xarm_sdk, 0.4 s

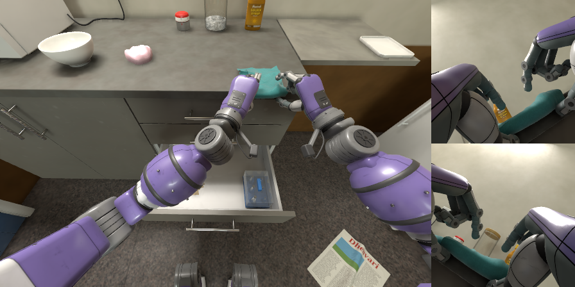R 576 -183 913, 80 39 -45, 40 20 89, 29, tips 15 16 124, 15 78 125, 6 44 74, -10 40 66. L 577 -110 911, 80 -39 -46, -41 20 -89, 26, tips 15 -19 124, 15 -75 126, 6 -43 74, -10 -40 66. Base. Head 0 54. Camera 187 0 1191, 58 0 -81, 0 -100 0
right.set_servo_cartesian([576.0, -183.0, 913.4, 116.8, 0.2, 115.8])
right.set_gripper_position(260)
right.move_thumb(15.0, 16.3, 124.1)
right.move_index(15.2, 77.8, 125.0)
right.move_middle(6.4, 43.7, 74.1)
right.move_ring(-9.9, 40.3, 66.5)
left.set_servo_cartesian([576.5, -109.6, 910.8, -117.3, 0.0, -116.1])
left.set_gripper_position(228)
left.move_thumb(15.4, -18.7, 124.4)
left.move_index(15.5, -75.4, 125.6)
left.move_middle(6.4, -43.5, 74.0)
left.move_ring(-9.9, -40.2, 66.1)
base.move(0.0, 0.0, 0.0)
head.move(0.0, 54.5)

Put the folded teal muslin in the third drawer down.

right.set_servo_cartesian([575.0, -183.1, 913.4, 116.8, 0.2, 115.8])
right.set_gripper_position(118)
right.move_thumb(16.1, 30.8, 122.2)
right.move_index(16.2, 64.4, 123.1)
right.move_middle(6.7, 43.6, 70.9)
right.move_ring(-9.9, 40.4, 62.8)
left.set_servo_cartesian([575.5, -108.6, 910.8, -117.3, 0.0, -116.1])
left.set_gripper_position(211)
left.move_thumb(14.7, -20.3, 124.0)
left.move_index(14.4, -72.1, 124.9)
left.move_middle(6.5, -43.5, 74.4)
left.move_ring(-9.9, -40.3, 66.5)
base.move(-0.2, 0.0, 0.0)
head.move(-0.1, 54.4)
